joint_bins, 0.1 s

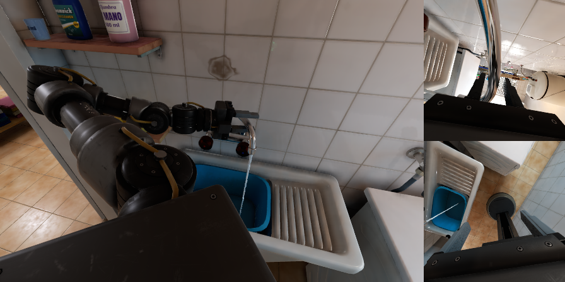R joints 157 -5 -117 97 -41 61 -156, 384 40 1307, 0 0 -100, 0 -100 0, 110. L joints 75 122 -103 140 15 0 165, 379 472 1178, 95 -28 -12, 12 -4 99, 39. Torso joints 786. Camera 83 80 1493, 29 72 -63, 93 -38 0

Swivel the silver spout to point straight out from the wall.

128 128 128 128 128 128 128 255 128 128 128 128 128 128 128 14 128
